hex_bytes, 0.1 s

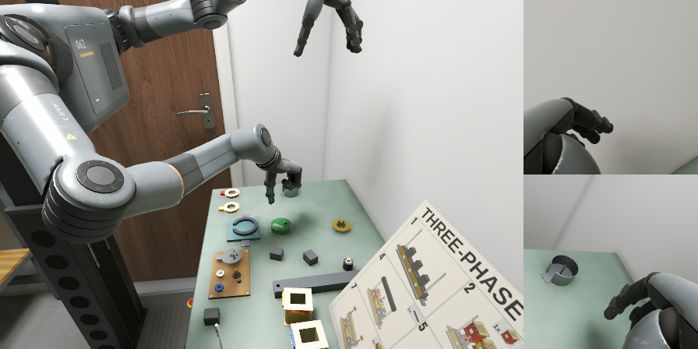R 35 439 669, 0 100 0, 77 0 64, 45, tips 17 4 124, 27 88 125, 6 44 75, -13 40 67. L 131 66 632, 0 100 0, -100 0 -8, 96, tips 17 13 122, 29 -106 123, 6 -107 125, -18 -107 121. Camera 550, -3 49 87, 100 6 0

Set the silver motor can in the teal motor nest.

8938F58398037E2772840800800800800800800800800800800800800800800800800800800000800800800800800800800800800800800800
